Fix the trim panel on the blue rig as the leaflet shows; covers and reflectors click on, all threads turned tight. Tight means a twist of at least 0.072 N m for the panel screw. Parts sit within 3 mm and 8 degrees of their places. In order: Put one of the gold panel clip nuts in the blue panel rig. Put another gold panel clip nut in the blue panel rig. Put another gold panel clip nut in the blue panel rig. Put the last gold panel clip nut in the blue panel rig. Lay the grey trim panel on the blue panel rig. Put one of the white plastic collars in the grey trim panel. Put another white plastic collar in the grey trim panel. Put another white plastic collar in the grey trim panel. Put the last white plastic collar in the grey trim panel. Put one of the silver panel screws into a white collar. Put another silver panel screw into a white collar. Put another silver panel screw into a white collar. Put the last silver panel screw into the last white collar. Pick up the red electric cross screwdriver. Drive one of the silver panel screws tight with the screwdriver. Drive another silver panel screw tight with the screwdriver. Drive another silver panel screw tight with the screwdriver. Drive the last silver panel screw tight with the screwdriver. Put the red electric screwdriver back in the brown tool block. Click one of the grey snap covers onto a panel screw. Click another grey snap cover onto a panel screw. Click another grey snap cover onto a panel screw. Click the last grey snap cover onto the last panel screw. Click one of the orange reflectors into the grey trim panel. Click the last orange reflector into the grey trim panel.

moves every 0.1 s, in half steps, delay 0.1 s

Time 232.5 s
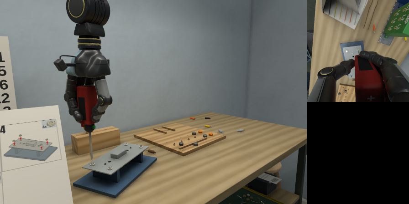C511 R456536402495600503419494558036t500481674i530513675m500540679r470512675e509365375

R495462553500504500500
R491470584500508500500
R490478608500510500500
R489484616500512500500
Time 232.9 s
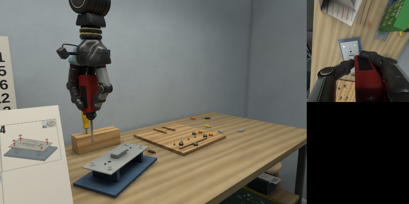C511 R455529412495600503420494560036t500481674i530513675m500540679r470512675e512362379

R490488619499514502500
R490488619499516502500
R490488619500516500500
R488488618502516501500
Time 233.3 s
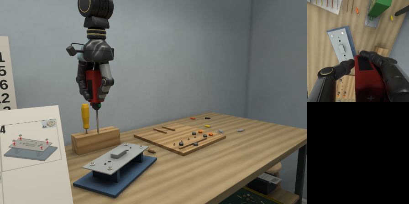C511 R453527436496600503427495568036t500481674i530513675m500540679r470512675e514367392

R488496618502516501500
R490502619501516503500
R490510613501512503500
R491514602502510501500
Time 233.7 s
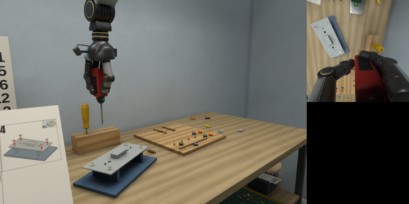C511 R451526461496600503435495576036t500481674i530513675m500540679r470512675e515376404

R491516584502508501500
R494518568502506501500
R495520547501504503500
R499518526
